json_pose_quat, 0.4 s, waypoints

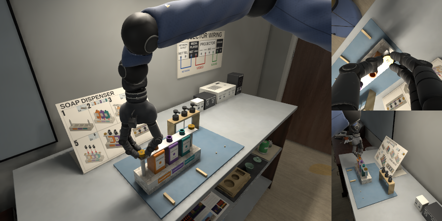R 601 374 987, 0 0 -100, 64 77 0, 14, tips 0 -19 176, 15 17 177, -15 17 178. Base. Camera 165 552 1341, 77 -48 -42, -54 -84 -3
{"arm": {"position": [0.601, 0.374, 0.987], "rotation": [0.002, -0.337, -0.941, 0.000], "gripper": 0.014, "thumb": [0.000, -0.019, 0.176], "index": [0.015, 0.017, 0.177], "middle": [-0.015, 0.017, 0.178]}, "base": [0.000, 0.000, 0.000]}

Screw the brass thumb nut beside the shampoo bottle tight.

{"arm": {"position": [0.601, 0.374, 0.988], "rotation": [0.003, -0.342, -0.940, 0.000], "gripper": 0.019, "thumb": [0.000, -0.022, 0.176], "index": [0.015, 0.021, 0.178], "middle": [-0.015, 0.021, 0.178]}}
